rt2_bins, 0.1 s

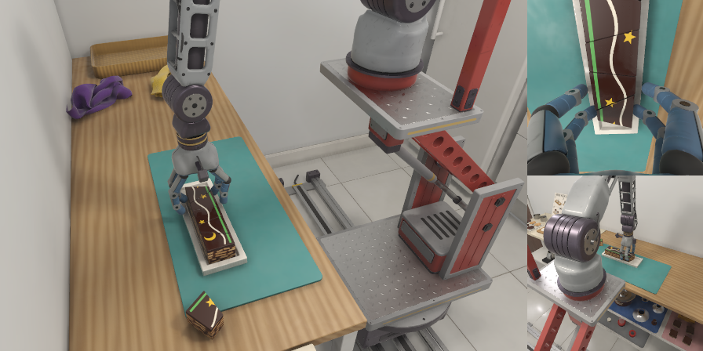R 659 67 47, 0 0 -100, 100 2 0, 76, tips 18 -46 147, 18 46 147, -18 33 147, -18 -34 147. Base. Camera 758 756 651, -27 -74 -62, -94 34 0

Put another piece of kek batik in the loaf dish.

0 128 128 133 128 128 128 105 128 128 128 128 126 128 128 128 128 128 128 128 128 128 128
